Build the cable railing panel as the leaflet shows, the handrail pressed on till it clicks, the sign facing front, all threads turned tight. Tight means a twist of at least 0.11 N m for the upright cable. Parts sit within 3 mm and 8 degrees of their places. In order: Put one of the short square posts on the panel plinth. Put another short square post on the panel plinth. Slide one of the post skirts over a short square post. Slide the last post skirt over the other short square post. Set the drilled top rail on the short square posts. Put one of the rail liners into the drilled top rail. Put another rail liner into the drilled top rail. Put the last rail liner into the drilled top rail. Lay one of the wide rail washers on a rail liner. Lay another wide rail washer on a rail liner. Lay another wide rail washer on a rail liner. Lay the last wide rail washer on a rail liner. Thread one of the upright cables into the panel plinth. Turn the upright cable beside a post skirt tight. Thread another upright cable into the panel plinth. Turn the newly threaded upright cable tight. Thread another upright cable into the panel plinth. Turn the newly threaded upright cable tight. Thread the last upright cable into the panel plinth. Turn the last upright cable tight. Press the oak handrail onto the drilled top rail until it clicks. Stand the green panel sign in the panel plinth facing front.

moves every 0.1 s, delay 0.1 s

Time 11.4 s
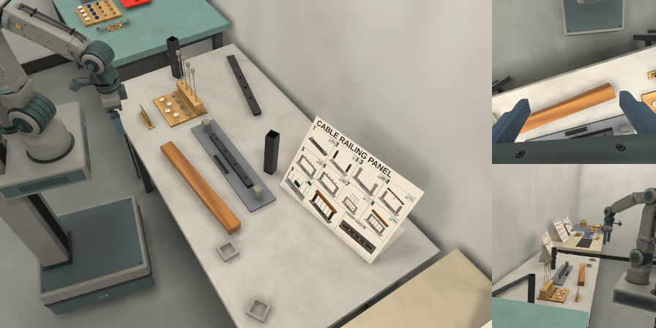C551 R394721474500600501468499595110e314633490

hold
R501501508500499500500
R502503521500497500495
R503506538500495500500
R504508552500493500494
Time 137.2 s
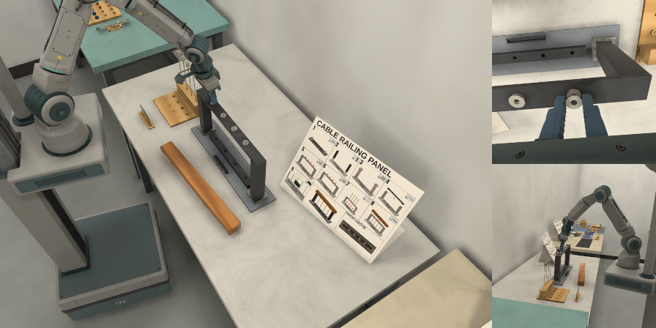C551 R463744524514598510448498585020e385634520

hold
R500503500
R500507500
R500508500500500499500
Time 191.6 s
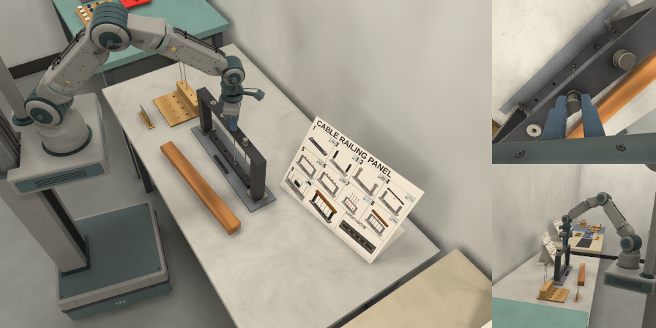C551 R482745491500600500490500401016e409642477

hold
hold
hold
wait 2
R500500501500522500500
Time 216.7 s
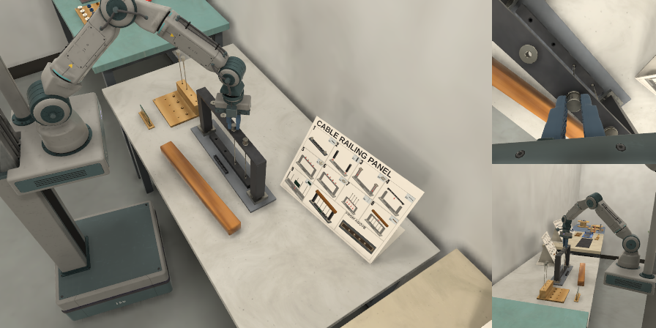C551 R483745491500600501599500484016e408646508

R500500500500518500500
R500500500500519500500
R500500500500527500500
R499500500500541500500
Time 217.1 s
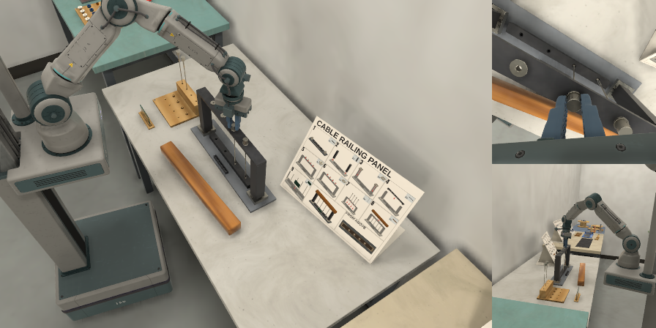C551 R483745491500600501590501457016e408647511

R499500500500552500500
R499500500500556500500
R499500500500557500500
R500500500499557500500
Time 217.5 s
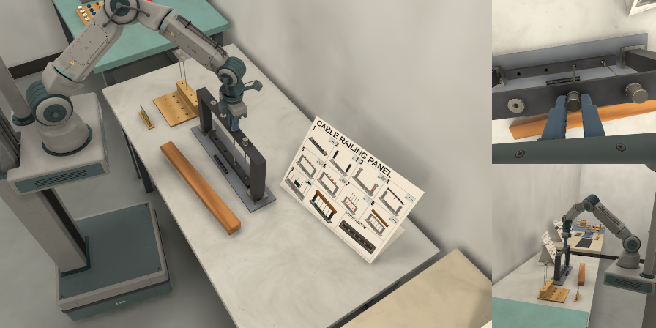C551 R483745491500600502538501407016e408650516

R500500500499544500500
R500500500500522500500
R500500500500506500500
hold
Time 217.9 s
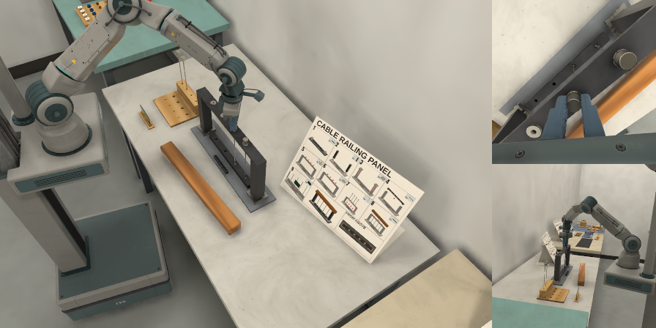C551 R483745492500600501488501401016e408653522

hold
R500500500500500500512
hold
hold
hold
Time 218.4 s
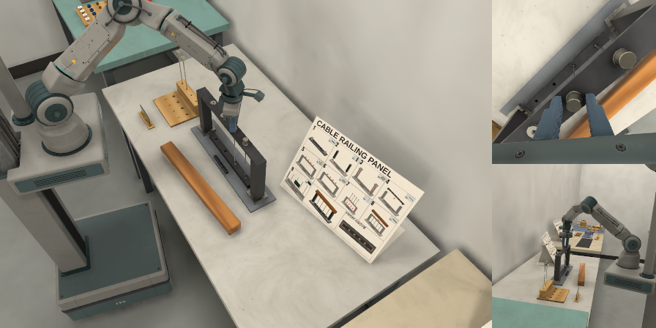C551 R483745492500600501488501401028e408653522

R499500499500487500500
R500500499500464500500e499495492
R500500499500446500500
R501500500500440500500
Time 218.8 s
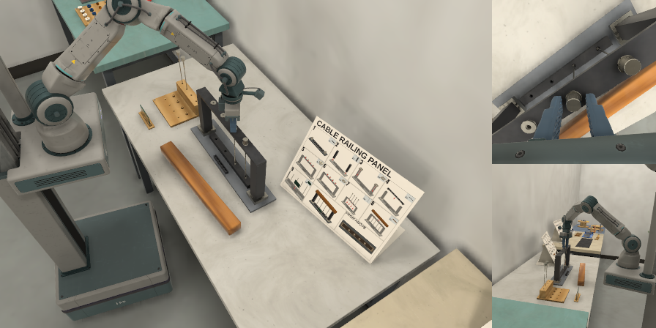C551 R483745491500600501510501401028e408652520

R500499500500440500500
R500500500500440500500
R500500500500439500500
R501500500500439500500
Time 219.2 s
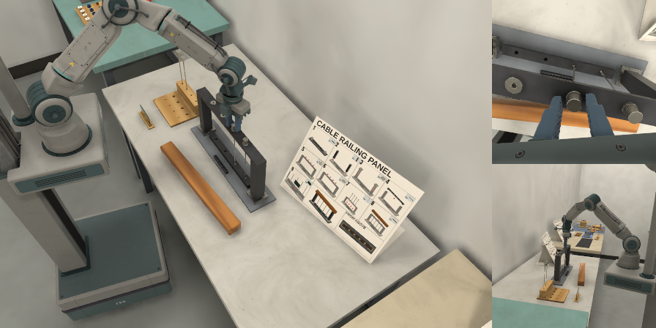C551 R483746491500600501583501444028e408648513

R501499500500439501500
R501499500500440501500
R500500500500440500500
R500500500500440500500
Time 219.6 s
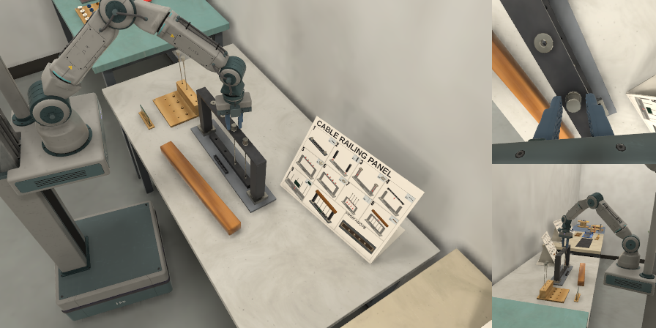C551 R483745491499600500596501528028e408645505

R500500500500439500500
R500500501500439501500
R500500500500440501500
R500499501501440500500
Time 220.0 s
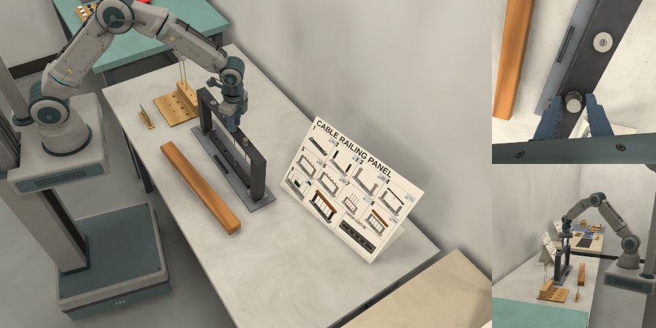C551 R483746491500600500540500592028e408643497

R500500500501440500500
R499500500500440500500
R500500501500440500500e501499487
R499500501500439500500
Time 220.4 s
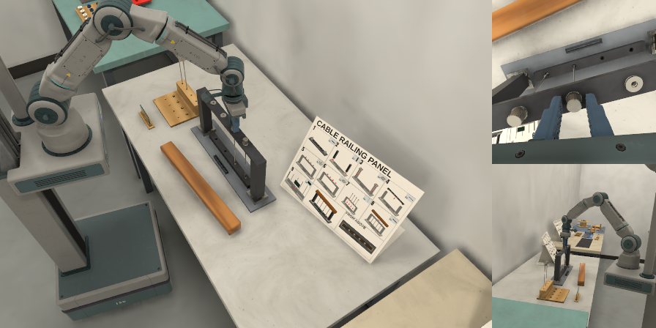C551 R483745491500600500456500590028e408642489

R499500500500439500500
R499500499500440500500
R500500500500440500500
R500500500500440500500
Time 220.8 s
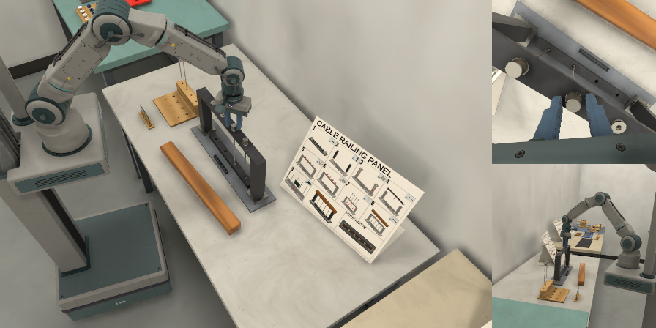C551 R482745492500600500403500523028e409642482

R500500500500439500500
R499500499500439500500
R499500500500440500500
R500500500500440500500
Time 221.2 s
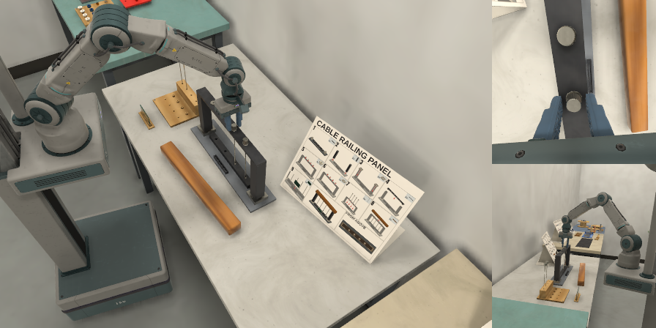C551 R482746491499600500420499440028e409643475

R500500500500440500500
R500500499500440500500
R500500499500453500500
R500500499500476500500
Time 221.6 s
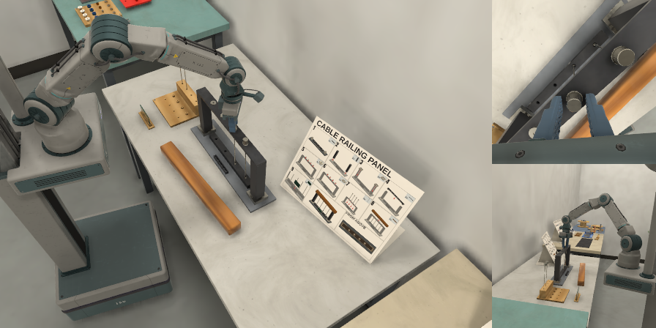C551 R482746491499600500495500400028e410645467

R500500500500493500500
hold
hold
R500500500500501500479
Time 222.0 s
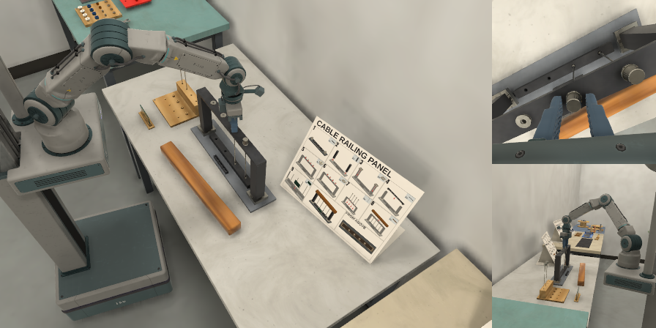C551 R482746491499600499517499401028e410646465

hold
R500499500
R500499500
R500499500500511500500
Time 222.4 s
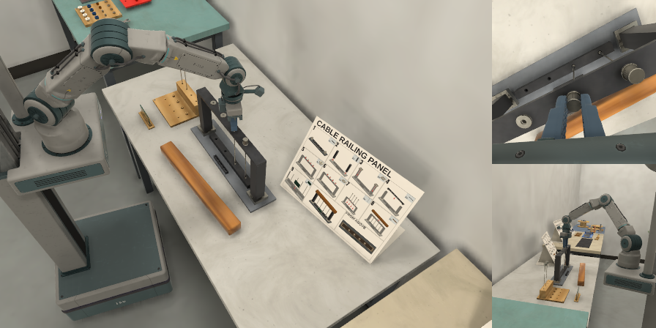C551 R482746491499600499516500401016e410646465

R500499501500532500500
R500499501500548500500
R500499501500554500500
R500499501500555500500
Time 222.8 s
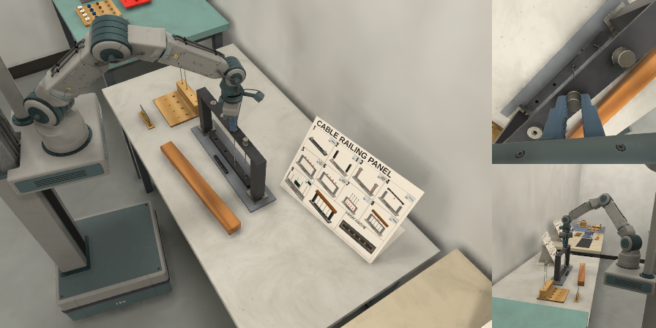C551 R482746491499600500477499403016e410644468

R500499500500555500500
R500499500500555500500
R500499500500554500500
R500499500500554500500
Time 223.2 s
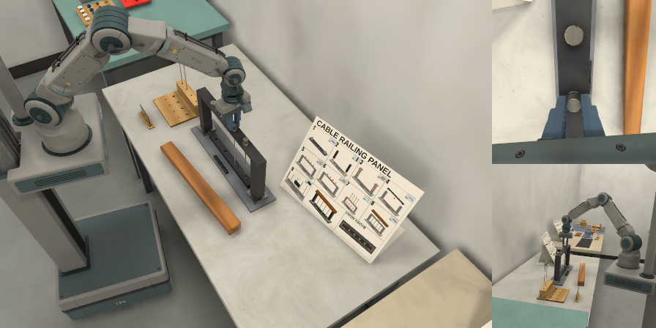C551 R482746492499600500414499449016e409643475

R500499500499555500500
R500499500499555500500
R500499500499554500500
R500499500500554500500
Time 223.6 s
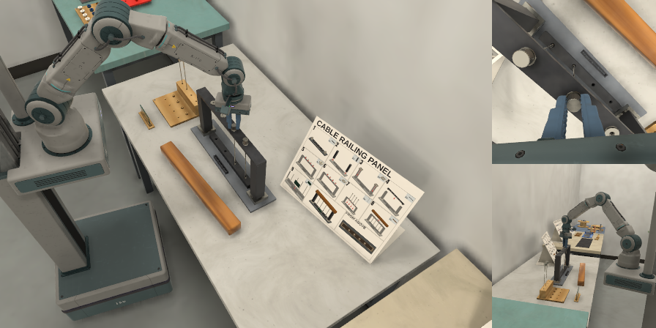C551 R483746492499600500403499525016e409642482

R500499500500555500500
R500499500500555500500
R500499500500554500500
R500499500500554500500
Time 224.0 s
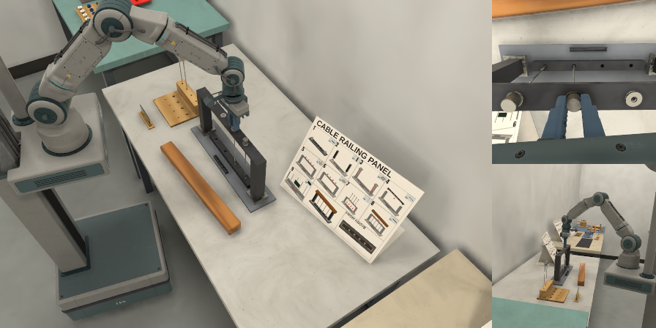C551 R483746492499600500450499586016e409642489

R500499500500555500500
R500499500499555500500
R499499500499554500500
R499499500500554500500
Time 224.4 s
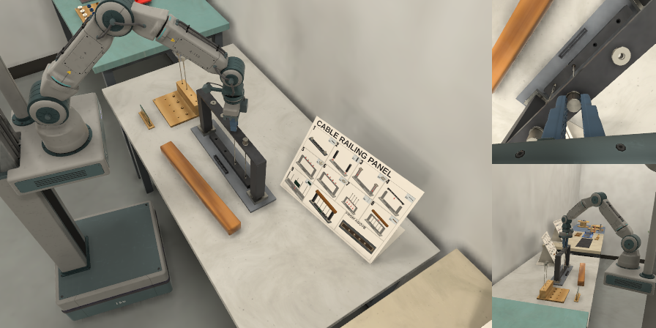C551 R483746491499600500526500597016e408643495

R499500500500555500500
R499500500500555500500e500505520
R499500500500554500500
R499500500500554500500
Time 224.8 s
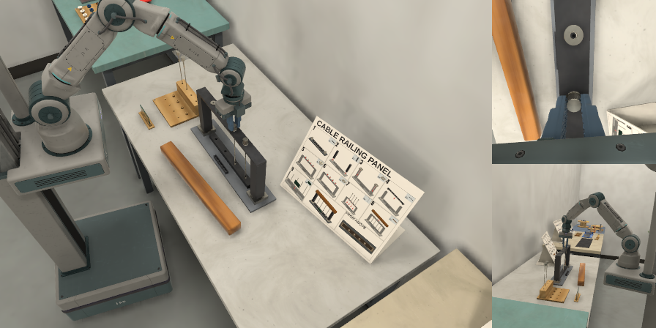C551 R483746491500600501587500550016e408644502

R499500500500555500500
R499500500499549500500
R500500500499539500500
R500500500500531500500
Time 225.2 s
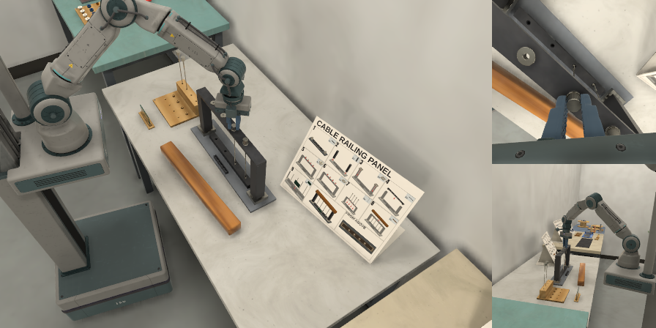C551 R483746491500600501597501476016e408646509

R500500500500528500500
R500500500500524500500
R500500500500493500500
R500500500500484500500
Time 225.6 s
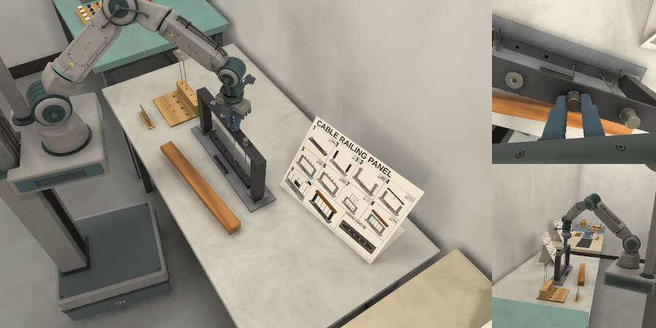C551 R483746491500600501580501439016e408648513

hold
hold
hold
R500500500500505500500
